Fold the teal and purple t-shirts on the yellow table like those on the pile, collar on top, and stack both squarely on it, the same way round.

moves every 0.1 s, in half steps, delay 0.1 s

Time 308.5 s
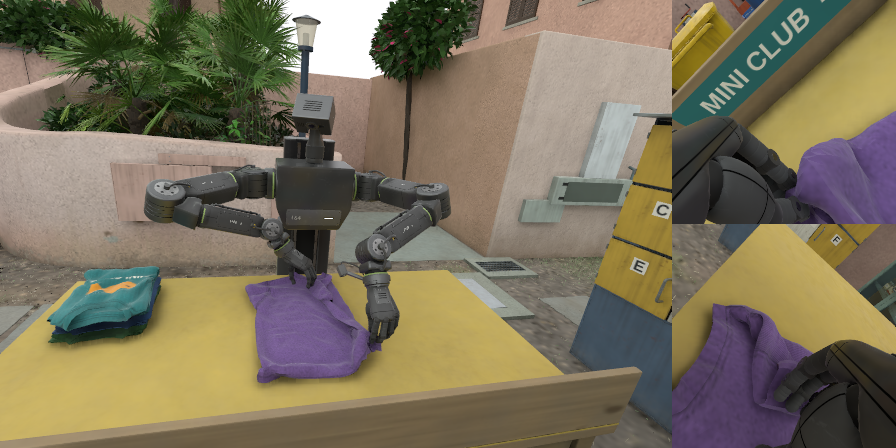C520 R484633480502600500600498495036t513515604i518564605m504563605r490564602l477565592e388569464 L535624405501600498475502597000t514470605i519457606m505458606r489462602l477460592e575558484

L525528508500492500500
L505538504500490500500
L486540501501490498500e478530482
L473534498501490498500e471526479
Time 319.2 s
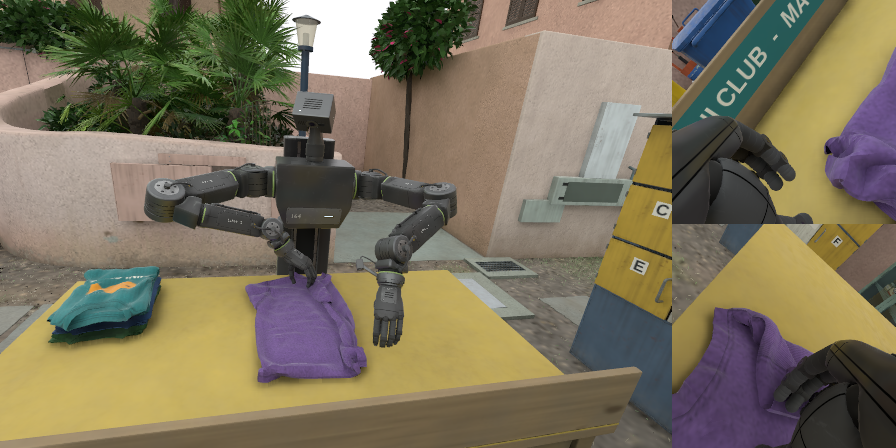C520 R484633481502600500600498496036t513515604i518564605m504563605r490564602l477565592e388568464 L536622405499600498516502599028t513480604i518440605m503439605r489439602l476437592e582559489

L495502503499518502500i500499500
L496502502499518502500
L496502502497520500500
L494502501498520499500e498516499
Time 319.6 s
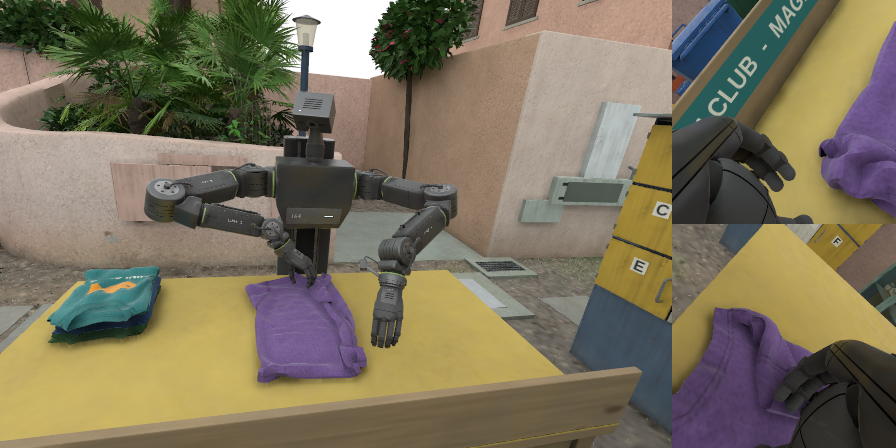C520 R484633481502600500600498496036t513515604i518564605m504563605r490564602l477565592e388568464 L536623404499600497526503597029t513481604i518439605m503440605r489439602l476437592e582560489

L493502502500522500500
L492502504500524500500
L492502504499526502500
L493502505497526500500
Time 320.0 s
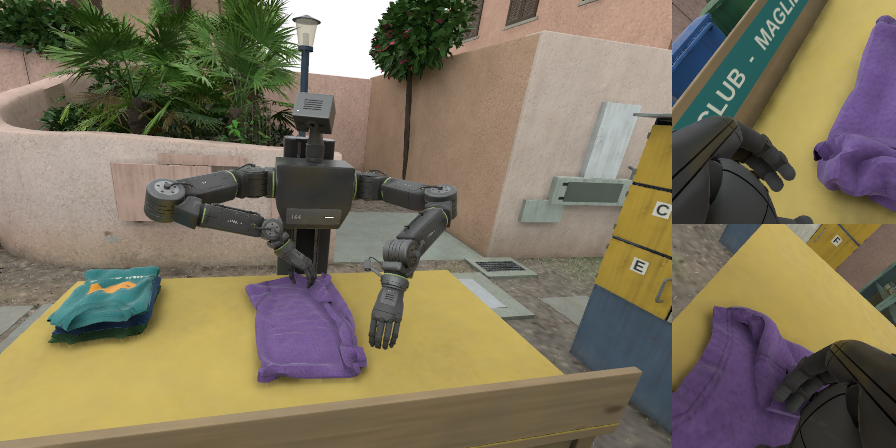C520 R484633480502600500600498496036t513515604i518564605m504563605r490564602l477565592e388568464 L535623404498600497536503593029t513481604i518439605m503440605r489439602l476437592e582560489

L495502503497526500500
L493502502497526500500
L493502502499526502500
L492504504499528502500
